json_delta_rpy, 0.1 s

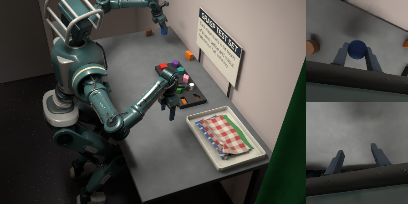R 336 -438 165, -1 2 -100, 17 -99 -2, 65. L 625 361 116, 37 6 -93, 17 -99 0, 41. Base. Camera -117 -1516 1247, 25 71 -66, 94 -33 0

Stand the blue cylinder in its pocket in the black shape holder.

{"left": {"position": {"x": -6.7, "y": -22.5, "z": 0.0}, "rotation": {"roll": 0.0, "pitch": -0.2, "yaw": -1.8}, "grip": 0.28}}
